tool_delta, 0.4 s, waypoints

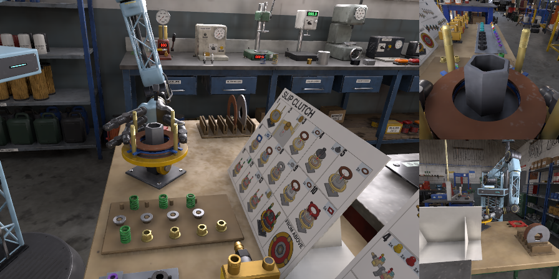R -147 355 777, 11 20 -97, -99 0 -11, 134, tips 0 -83 174, 30 126 155, 0 75 178, -30 126 155. Base. Camera 1308, 2 41 91, 100 -4 0

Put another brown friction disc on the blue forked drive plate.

R497500501500499500485t500505501m500492501 B500500500
